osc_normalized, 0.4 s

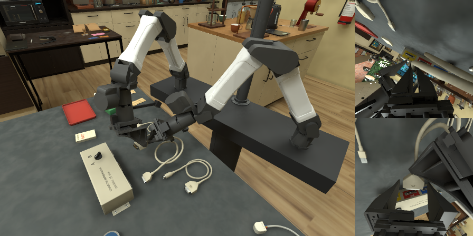R 461 -122 89, 22 34 -92, 18 91 38, 70. L 426 -112 74, 69 -51 -51, 19 81 -55, 9. Camera 740 323 582, -58 -55 -60, -70 72 2

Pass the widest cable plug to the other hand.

[0.041, -0.129, 0.231, -0.006, -0.072, 0.071, -0.87, 0.008, -0.015, -0.030, -0.077, 0.021, 0.000, 1.00]
